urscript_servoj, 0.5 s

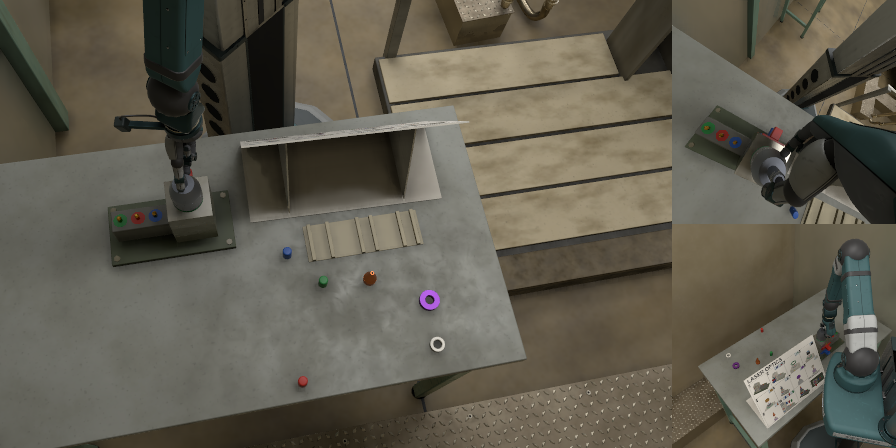R joints 76 45 119 17 155, 169 -422 205, 38 -45 -81, -51 63 -59, 29, tips 15 16 124, 15 75 125, 7 45 63. Torso joints 921. Base. Camera 647 -678 1296, -18 32 -93, 75 65 8
servoj([1.3186, 0.7805, 2.0719, 0.3047, 2.7105])
rq_move(178)
set_thumb([0.015, 0.016, 0.124])
set_index([0.015, 0.075, 0.125])
set_middle([0.007, 0.045, 0.063])
set_torso([0.921])
set_base([0.000, 0.000, 0.0000])

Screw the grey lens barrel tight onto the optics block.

servoj([1.2948, 0.7824, 2.0848, 0.2710, 2.9000])
rq_move(218)
set_thumb([0.016, 0.038, 0.120])
set_index([0.017, 0.053, 0.120])
set_base([0.000, 0.000, -0.0004])
